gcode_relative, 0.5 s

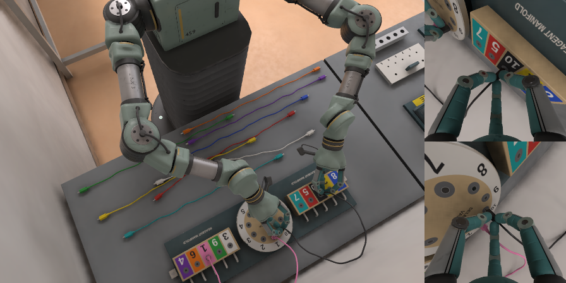R 746 -75 905, 71 26 -65, 61 22 76, 7, tips 0 -16 147, 9 2 144, -8 3 143. L 717 107 904, 64 -38 -67, -58 34 -74, 7, tips 0 16 147, 8 -2 144, -9 -2 143. Base. Camera 716 -299 1868, -30 17 -94, 48 88 0

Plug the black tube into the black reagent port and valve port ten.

T1 G91 G1 X-0.7 Y0.5 Z-2.0 A0.0 B0.0 C0.0 S0.0
T2 G91 G1 X-0.6 Y0.2 Z-2.5 A0.0 B0.0 C0.0 S0.0
